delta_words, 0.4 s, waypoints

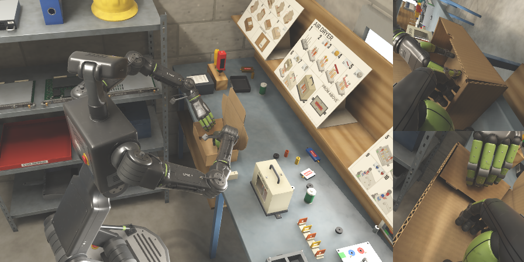R 155 1254 1261, 1 100 0, -18 0 98, 56, tips 15 13 124, 21 86 125, 5 83 125, -12 85 122, -28 87 109. L 101 1221 1402, 46 88 8, -25 5 97, 54, tips 15 -15 124, 21 -87 125, 4 -81 125, -12 -78 122, -28 -80 109. Base. Camera 2121, 3 67 74, 100 -4 0

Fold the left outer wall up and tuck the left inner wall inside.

R down 18 near 6 tipaway 0 open 3t500497501i500498501m500501500r500500500 L right 9 down 18 away 6 tipaway 6 tipright 7 close 5t499495500i500502500m500499500r500509500l500507500 B500500500
